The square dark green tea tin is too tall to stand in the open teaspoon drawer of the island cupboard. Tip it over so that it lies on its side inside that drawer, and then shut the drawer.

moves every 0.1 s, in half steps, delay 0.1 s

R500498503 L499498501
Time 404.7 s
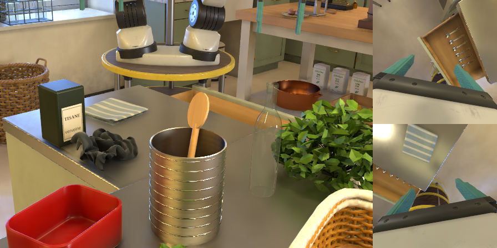C522 R431557639500600500400500501110e429482727 L570569629500600500400500501110e546489713

L489500497497502500500
L472506489494504503500
R499500501 L446510478490506504500
L423514464483510506500
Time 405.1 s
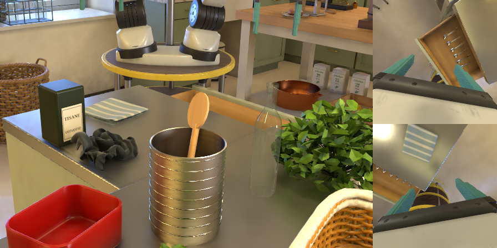C522 R431557639500600500400500501110e429482727 L566570627499600497400499503110e545488714

L411516457482512507500
L403518456480514509500
L401520453479514507500
L401518453479514507500
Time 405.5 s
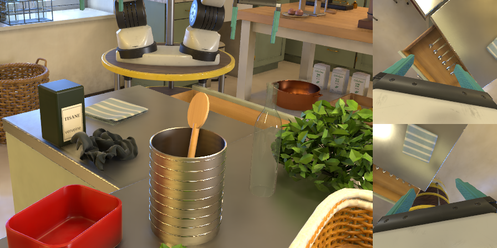C522 R431557638500600500400500501110e429482727 L546574617493598484401495513110e542487714

L399518454479514510500
L401518456479512510500
L402516454479512510500
L402516454479514507500
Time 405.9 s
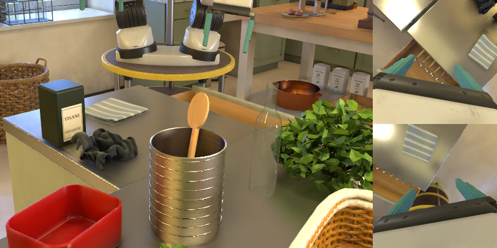C522 R431557638500600500400500501110e429482727 L524579606484594471403491524110e539488711

L401516456479514507500
L399516454479514510500
L402518454479514510500
L402518454479512507500
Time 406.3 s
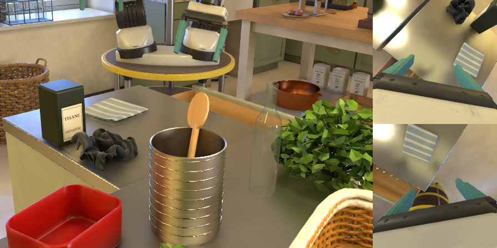C522 R431557639500600500400500501110e429482727 L502583596475588459407490535110e536490706

L401516456479512507500
L399516454477514509500
L402516454477514509500
L403516453477514509500
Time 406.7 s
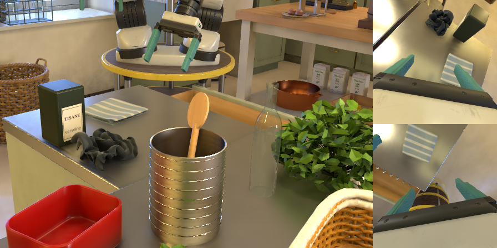C522 R431557639500600500400500501110e429482727 L480587585466579449412491546110e532495697

L402516454477514509500
L402516454477514512500
L402518454476514510500
L405518451476514510500
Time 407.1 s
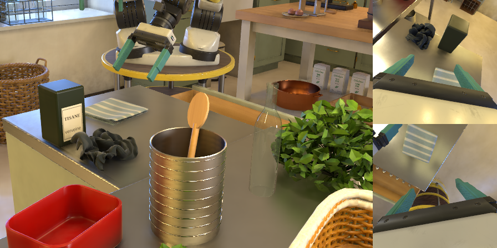C522 R431557638500600500400500501110e429482727 L458591575455567442418493556110e528503685

L406516453477516509500
L413516454477514509500
L428514462480512509500
L449510475485508507500
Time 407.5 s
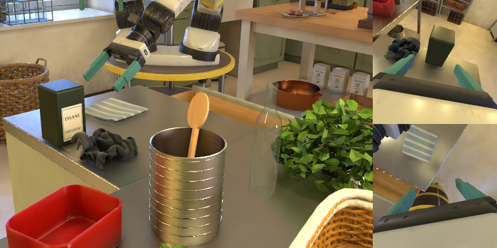C522 R431557638500600500400500501110e429482727 L438595565444555438425498566110e523517673

L474504486490504504500
L491500494
hold
hold
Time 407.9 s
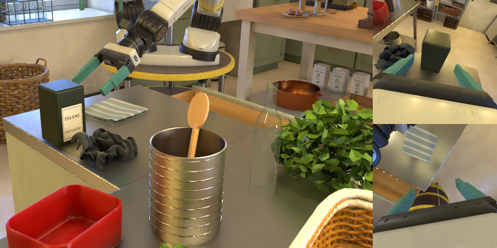C522 R431557639500600500400500501110e429482727 L432596562441550436427500568110e522524668

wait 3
L501498504
hold
L503496503
hold
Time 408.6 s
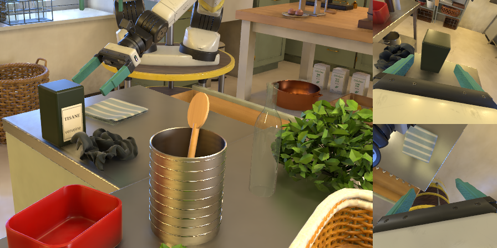C522 R431557639500600500400500501110e429482727 L433596562441550436427500568110e522524668

hold
L494504492500502500500
L484512479
L473524465
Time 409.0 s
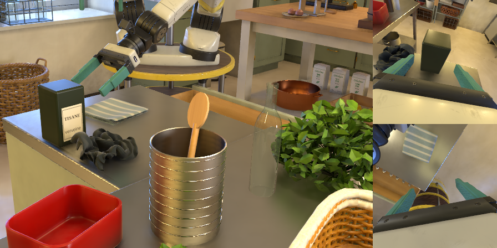C522 R431557639500600500400500501110e429482727 L432597560441550437427500568110e522525667

L460532458
L454536455
L457534455
L463530461
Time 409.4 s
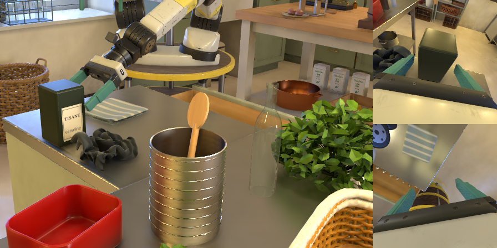C522 R431557638500600500400500501110e429482727 L423604550441550437427500569110e513537661

L469524469
L476516476
L484512485
L493506493
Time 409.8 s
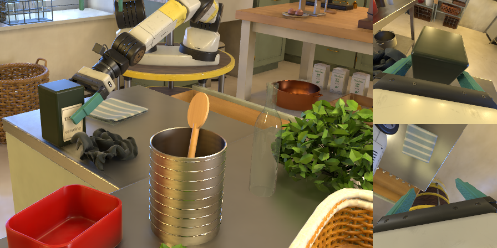C522 R431557638500600500400500501110e429482727 L417609544441550437427500569110e504550658

hold
hold
L501496504500500500460
hold
L501498501
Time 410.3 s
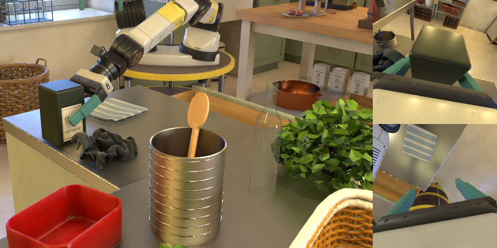C522 R431557639500600500400500501110e429482727 L416610543441550437427500569110e502552658

L501498501
hold
hold
hold
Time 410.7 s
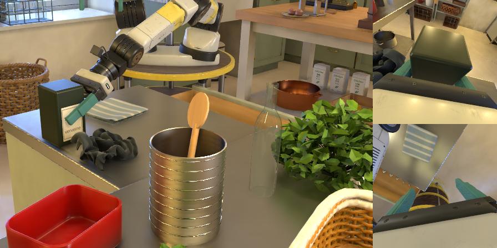C522 R431557638500600500400500501110e429482727 L416611542441550437427500569085e502553657

hold
hold
hold
L501496504
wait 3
L504480504
L509462508
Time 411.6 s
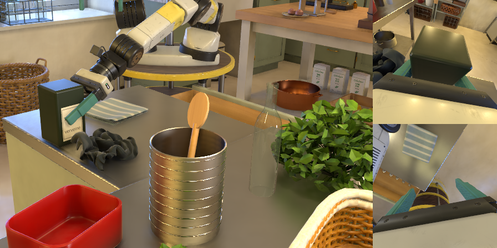C522 R431557638500600500400500501110e429482727 L415611543441550437427500569085e502552658

L517446517507494501500
L529444528517488500500
L536448535523484500500
L543458539528482500500
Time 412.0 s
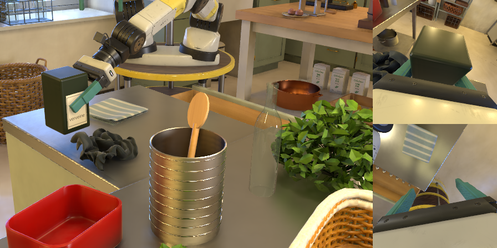C522 R431557639500600500400500501110e429482727 L419601546443554438424496565085e503541661

L551468545531480500500
L558472552531478500500
L566476559531478500500
L570478563531480500500
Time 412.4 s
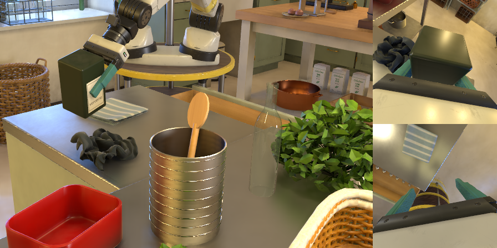C522 R431557638500600500400500501110e429482727 L430594555452567443415483550085e503525669

L576482569531480500500
L578488571531480500500
L581492574530480498500
L583494576528480500500
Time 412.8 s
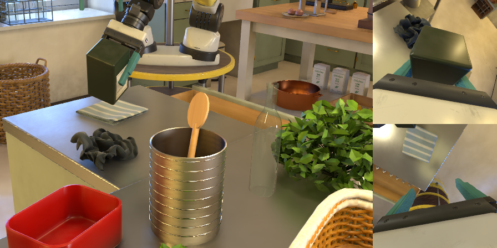C522 R431557639500600500400500501110e429482727 L445591569460578452409473531085e509511678

L584496574528482500500
L583500576528482500500
L583504576528482500500
L583506576528482500500
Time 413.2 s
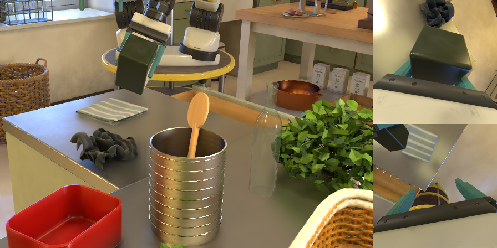C522 R431557638500600500400500501110e429482727 L463590585466587464406468512085e516501687

L583508576528484500500
L583510576527484501500
L581512577525482500500
L580514576527482498500
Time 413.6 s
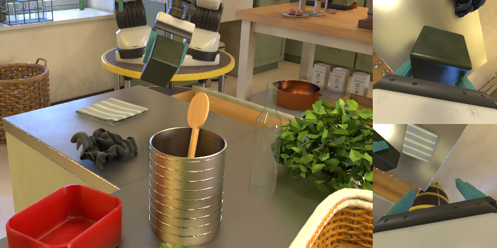C522 R431557638500600500400500501110e429482727 L481592601469593478406467492085e524495695

L580518576528484500500
L580520576528484500500
L578524574528482500500
L577526573528482500500
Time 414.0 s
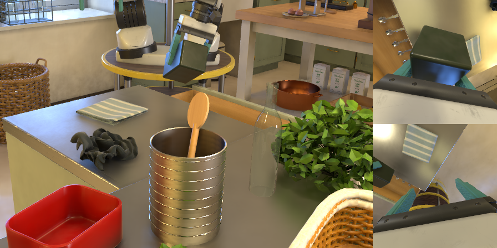C522 R431557638500600500400500501110e429482727 L499596617472596493408471474085e530492701

L577530573528482500500
L576534571530480501500
L573540569530480501500
L568544564531480500500
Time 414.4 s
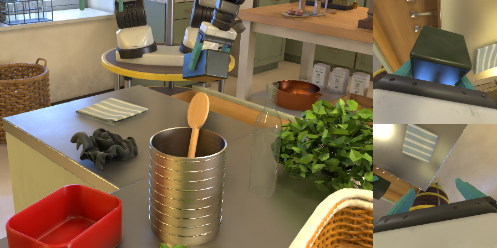C522 R431557639500600500400500501110e429482727 L515603633471595509414478455085e535492702

L561548560531480500500
L554550553531480500500
L543550545528482500500
L531546534523484500500
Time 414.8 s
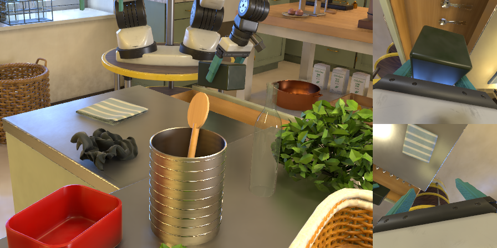C522 R431557638500600500400500501110e429482727 L529614645468591526422490438085e540497696

L520536522517488500500
L513524515511494500500
L506510508
L501500504501498499500
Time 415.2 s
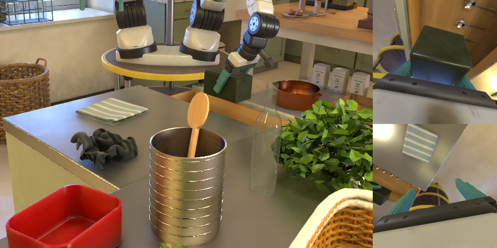C522 R431557638500600500400500501110e429482727 L534623651465587535428499430085e543503689

hold
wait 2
L500498500
L500506500
L499520501
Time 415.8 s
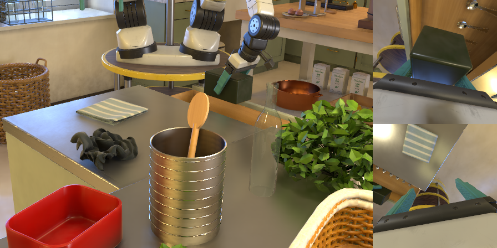C522 R431557639500600500400500501110e429482727 L534623651465587536429500430085e543503689

L499542501
L500564503
L500578503
L501586501
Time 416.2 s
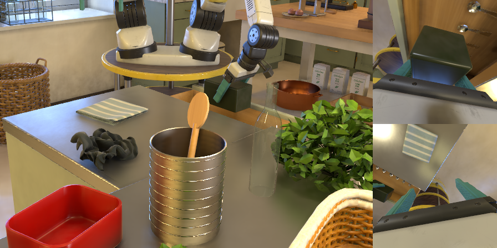C522 R431557638500600500400500501110e429482727 L534633651465586536429500430085e544508684

L500584500
L499574501
L500560503
L501544501
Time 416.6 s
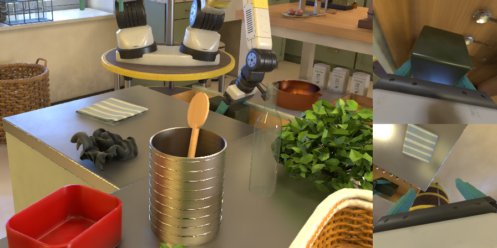C522 R431557638500600500400500501110e429482727 L534651651465586536429500430085e546519675

L500532500
L499524501
L499520501
L499514501
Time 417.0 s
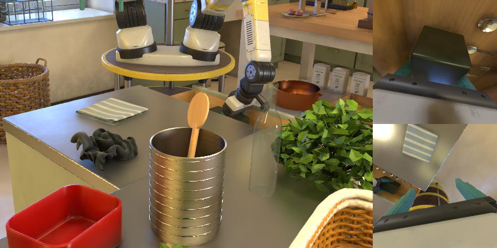C522 R431557639500600500400500501110e429482727 L534660651465587536429500430085e548526671

L500508503
hold
hold
hold
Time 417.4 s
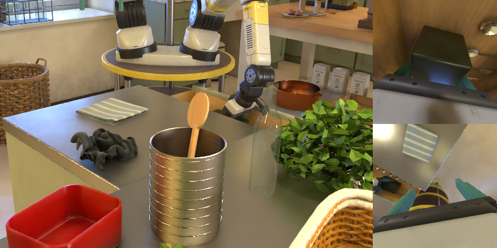C522 R431557639500600500400500501110e429482727 L534663651465587536429500430085e548527670

hold
hold
L499500499
hold
hold
hold
L500498503
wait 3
L499498501500500500514
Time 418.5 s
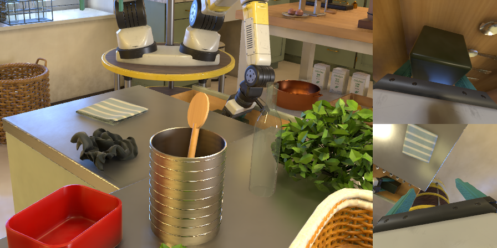C522 R431557639500600500400500501110e429482727 L534663651465587536429500430085e548527670

hold
hold
hold
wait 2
L501494501
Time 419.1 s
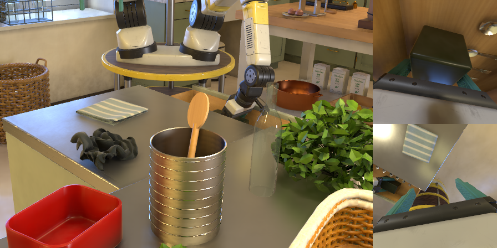C522 R431557639500600500400500501110e429482727 L534662651465587536429500430099e548527670

L499482501
L499464501
L500446503
L500428503
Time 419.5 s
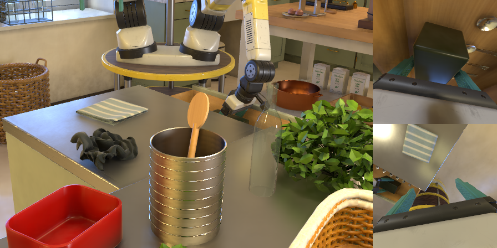C522 R431557638500600500400500501110e429482727 L534657651465587536429500430099e547524672

L499412501
L506404508501500501460
L523408522501496504460
L539422538504490507460
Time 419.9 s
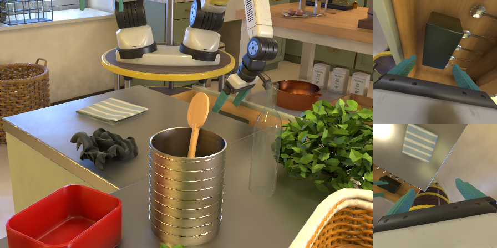C522 R431557639500600500400500501110e429482727 L535638652464586536429500430099e545512681

L553440552507484513500
L563460562509478517460
L570476566509474520460
L570492566509474520460
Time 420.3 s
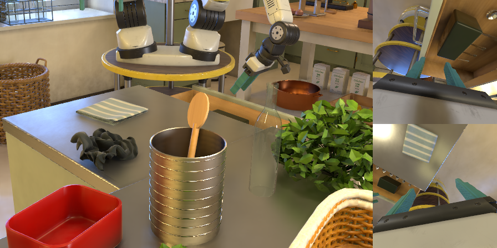C522 R431557639500600500400500501110e429482727 L547626663451581533440497420043e553505692

L568508564510474518474
L561522557511472520500
L548534545510472521500
L533544532510472521500
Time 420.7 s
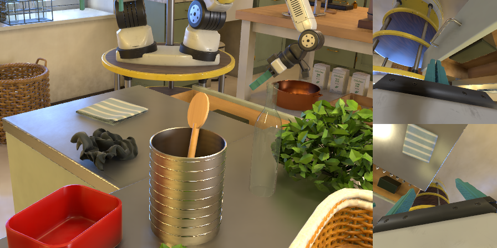C522 R431557639500600500400500501110e429482727 L562629676433570527459495409003e567510696

L516552515510472518500
L499554499510474518500
L481548485507476518500
L474538478507478515500
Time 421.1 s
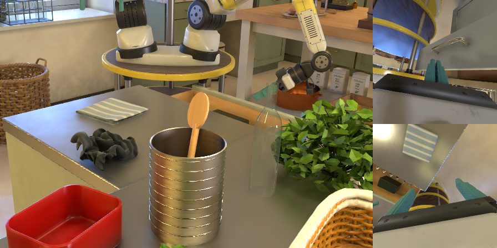C522 R431557638500600500400500501110e429482727 L564641678419557516479498402003e581524693

L474524478506482511500
L480512483503488506500
L490504493
hold
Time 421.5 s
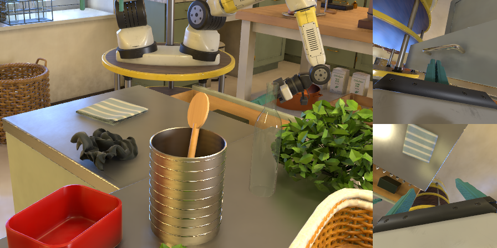C522 R431557638500600500400500501110e429482727 L560646673414550509490500400003e585533691

hold
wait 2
L490498493
L481498485
L476498479
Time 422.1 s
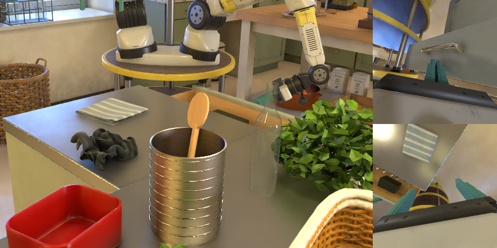C522 R431557639500600500400500501110e429482727 L558645672414550509490500400003e585533690

L470498473
L456498462
L443498450
L430498437
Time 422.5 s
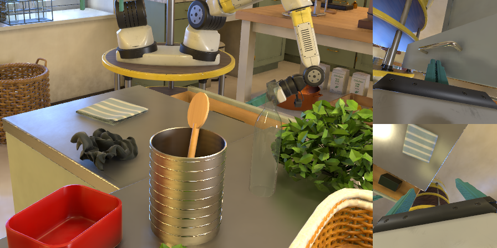C522 R432557639500600500400500501110e429482727 L551645665414550509490500401003e581533687

L420498427
L417498424
L420498424
L422498426
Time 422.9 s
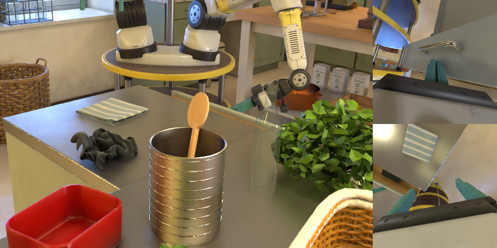C522 R431557638500600500400500501110e429482727 L535645649414551509490500401003e574533680

L422498426
L423498427499498501500
L426498430
L439498443
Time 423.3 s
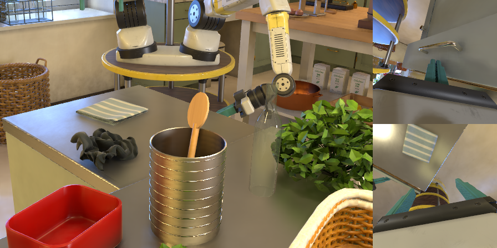C522 R431557638500600500400500501110e429482727 L518645633414550509490500401002e565536673

L454498458
L470498473
L479498482
L486498489
